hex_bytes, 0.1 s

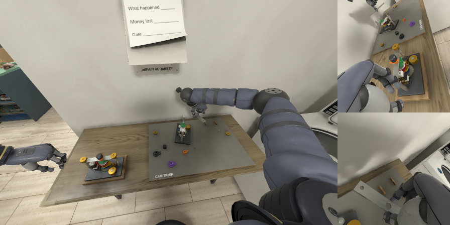R 181 485 554, 4 100 3, 85 -5 52, 7, tips 16 31 124, 16 61 126, 6 45 63, -10 43 56, -22 42 51. L -459 465 205, 6 100 3, -85 7 -53, 18, tips 15 -30 124, 24 -63 126, 6 -63 125, -10 -40 66, -21 -39 60. Base. Camera 1509, 0 65 76, 100 0 0

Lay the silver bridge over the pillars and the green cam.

7FC7487D77F67F5976FFF800800800800800800800800800800800800800800800800800800800800800CF2800800800800800800800800800800800800800800800800800800
